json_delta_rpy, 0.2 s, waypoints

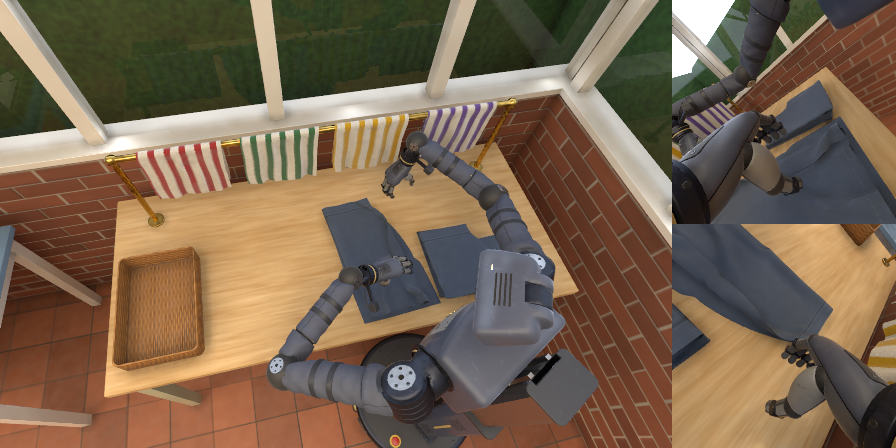R 582 -306 102, -15 -32 -94, 21 92 -34, 70, tips 15 4 124, 21 89 125, 4 89 125, -13 90 121, -28 90 109. L 330 -52 103, -10 -41 -91, 22 88 -42, 71, tips 15 -4 124, 21 -89 126, 4 -89 125, -13 -90 122, -27 -91 109. Base. Camera 114 430 1273, 37 -33 -87, -62 -78 3

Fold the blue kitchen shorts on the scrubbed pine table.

{"right": {"position": {"x": 11.6, "y": 25.4, "z": 0.8}, "rotation": {"roll": 0.0, "pitch": 0.0, "yaw": 2.5}, "thumb": {"thumb_x": 0.1, "thumb_y": 0.0, "thumb_z": 0.0}, "middle": {"middle_x": 0.0, "middle_y": 0.1, "middle_z": 0.0}, "little": {"little_x": -0.4, "little_y": 1.7, "little_z": -0.6}}, "left": {"position": {"x": 0.4, "y": 14.0, "z": 0.9}, "rotation": {"roll": 0.0, "pitch": 0.0, "yaw": 0.4}, "thumb": {"thumb_x": -0.1, "thumb_y": -0.3, "thumb_z": 0.0}, "index": {"index_x": -0.1, "index_y": 0.2, "index_z": -0.1}, "middle": {"middle_x": 0.0, "middle_y": -0.2, "middle_z": 0.0}, "ring": {"ring_x": 0.1, "ring_y": 0.2, "ring_z": -0.1}, "little": {"little_x": -0.1, "little_y": -1.0, "little_z": -0.1}}, "base": {"forward": 0.3, "left": 0.0, "turn_left": -2.1}}
